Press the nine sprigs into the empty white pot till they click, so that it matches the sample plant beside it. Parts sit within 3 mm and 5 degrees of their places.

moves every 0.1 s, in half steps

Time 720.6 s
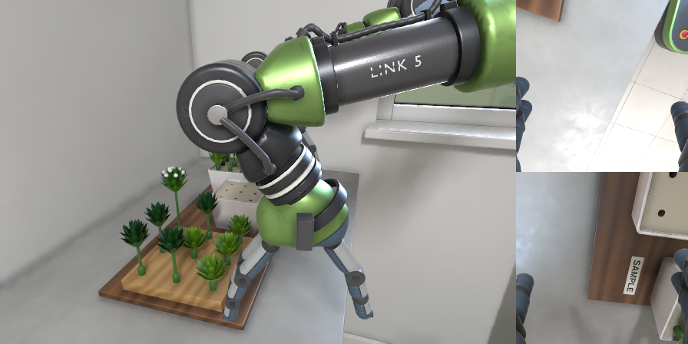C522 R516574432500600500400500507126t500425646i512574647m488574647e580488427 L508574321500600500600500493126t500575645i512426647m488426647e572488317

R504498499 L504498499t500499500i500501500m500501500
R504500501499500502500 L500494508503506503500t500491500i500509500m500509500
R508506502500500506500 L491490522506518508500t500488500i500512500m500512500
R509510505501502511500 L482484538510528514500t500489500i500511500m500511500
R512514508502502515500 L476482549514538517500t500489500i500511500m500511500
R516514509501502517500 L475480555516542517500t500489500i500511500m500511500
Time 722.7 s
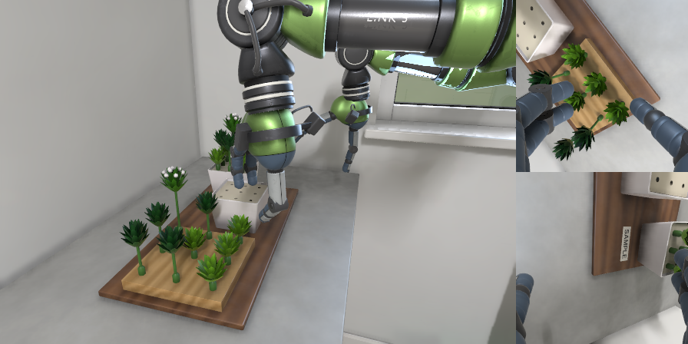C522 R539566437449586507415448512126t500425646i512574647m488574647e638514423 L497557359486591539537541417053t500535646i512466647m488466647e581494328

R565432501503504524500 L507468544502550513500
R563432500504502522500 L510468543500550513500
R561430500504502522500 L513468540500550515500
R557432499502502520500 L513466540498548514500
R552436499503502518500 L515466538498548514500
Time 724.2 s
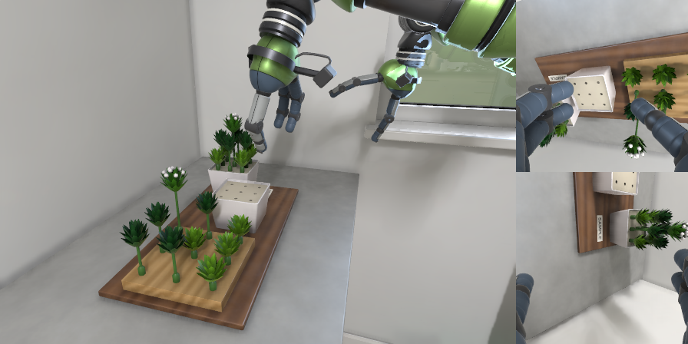C522 R557544438431572512429430512126t500425646i512574647m488574647e666512419 L505538379501594534441528424053t500536646i512466647m488466647e591499336

L518464516485546514500
L519462514485546516500
L517462512483544516500
L518462510482544517500
L518460510480544517500
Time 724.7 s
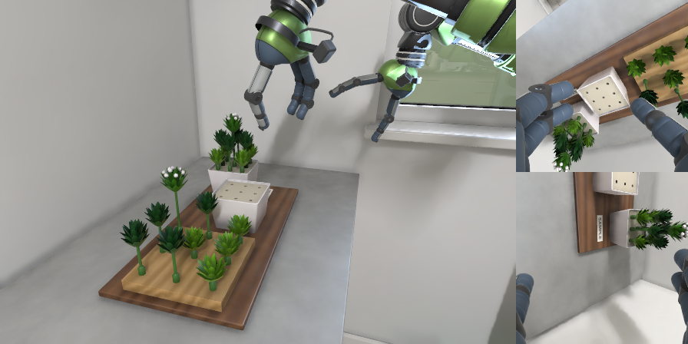C522 R557544438431572512429430512126t500425646i512574647m488574647e666512419 L508532382500597523418514444053t500536646i512466647m488466647e594500337

L517462507480540517500
L515466507483536514500
L511474504486526510500
L508484502492516506500
L504492499497508503500
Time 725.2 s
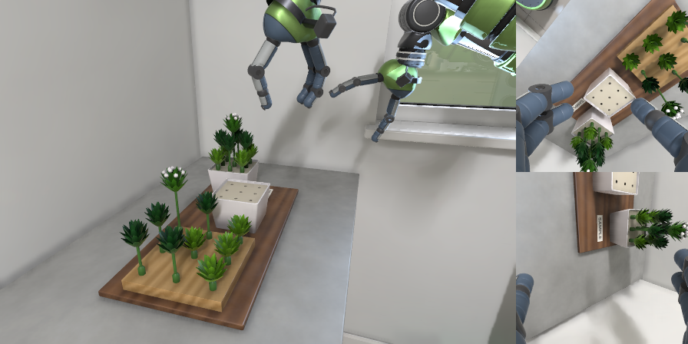C522 R557544438431572512429430512126t500425646i512574647m488574647e666512419 L510526383496599513407501463053t500536646i512466647m488466647e597501339

hold
L503498499
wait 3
R503498497
R505498497 L505498497
hold
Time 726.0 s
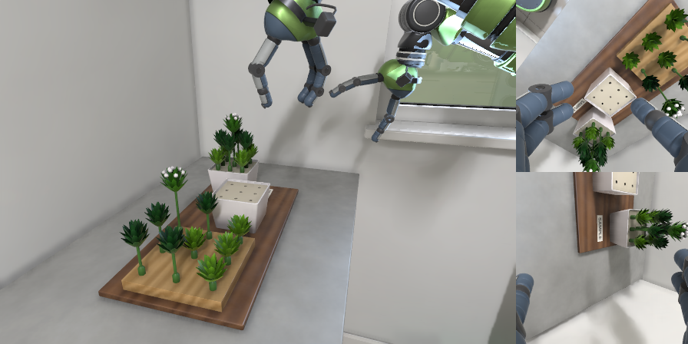C522 R557544438431572512429430512126t500425646i512574647m488574647e666512419 L510525383495599513407500464053t500536646i512466647m488466647e597501338

hold
hold
hold
B501500500
B509500500
B522500500
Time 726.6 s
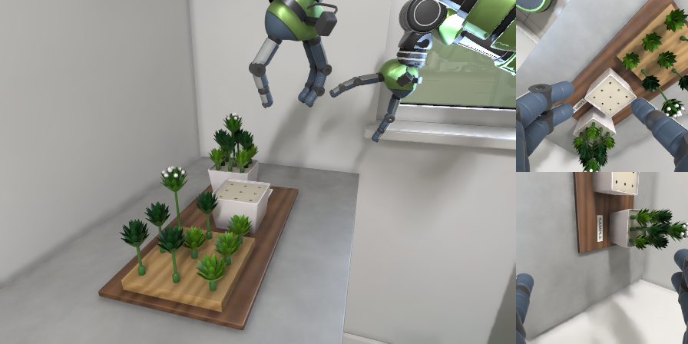C522 R557544438431571512430430512126t500425646i512574647m488574647e665512419 L510525383495599513407500464053t500536646i512466647m488466647e596501338

B535500500
B542500500
B542500500
R494502498 B535500501
B522500501
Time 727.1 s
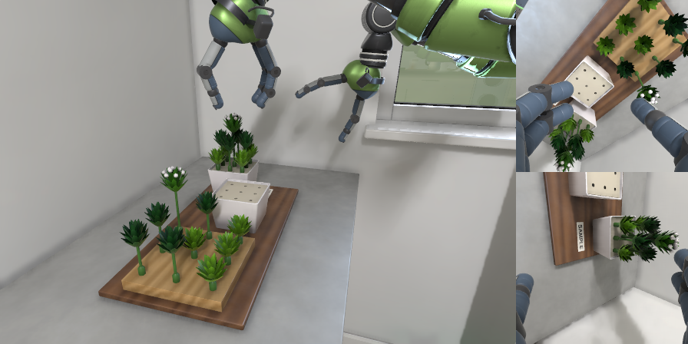C522 R535545439432572511429431512126t500425646i512574647m488574647e645512420 L488526384496599513407501464053t500536646i512466647m488466647e577501340

hold
hold
hold
hold
hold
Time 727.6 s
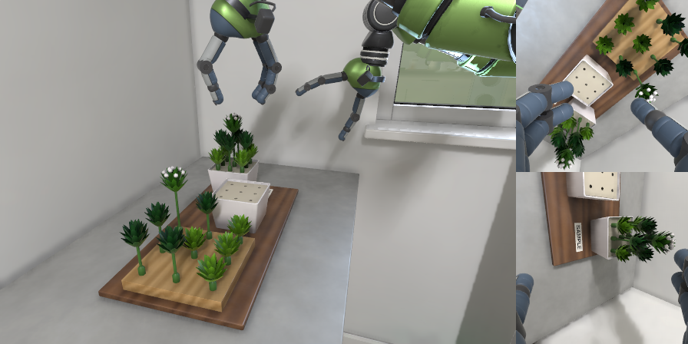C522 R537543439431571512430430512126t500425646i512574647m488574647e645512420 L491524384494599513407500464053t500536646i512466647m488466647e576502340

hold
hold
hold
hold
hold
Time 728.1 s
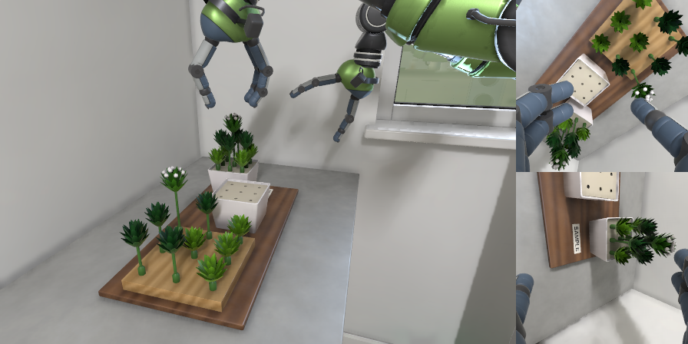C522 R534544439431572511429430512126t500425646i512574647m488574647e644512420 L488526384495599513407500464053t500536646i512466647m488466647e575501340

hold
hold
hold
hold
R503504499 L503504499
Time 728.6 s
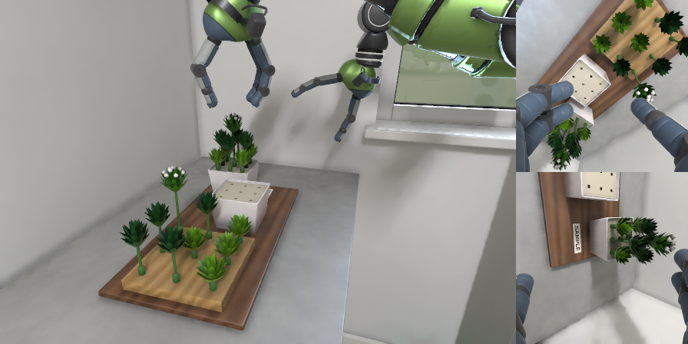C522 R535544439431572511429430512126t500425646i512574647m488574647e644512420 L488526384495599513407500464053t500536646i512466647m488466647e575501340

R505516497e500518500 L505516497e500518500
R505532497e500536500 L507532498e500536500
R504552499e498552499 L504552499e500552500
R503566499e500558500 L501566498e501558498
R500566500e500558500 L500566500e500560500
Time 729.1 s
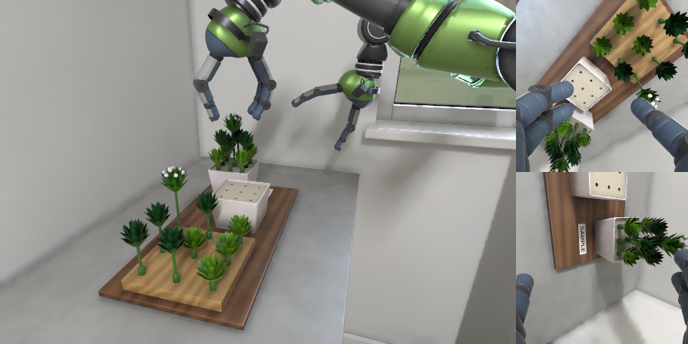C522 R535551439431572511429430512126t500425646i512574647m488574647e644518420 L489532384495599513407500464053t500536646i512466647m488466647e576508340

R501566498e500558500 L501564498e501560498
R501558498e498558499 L503558499e500558500
R503556499e498558499 L503556499e500558500
R503554499e498558499 L503554499e498558499
R503554499e497558501 L503554499e497558501
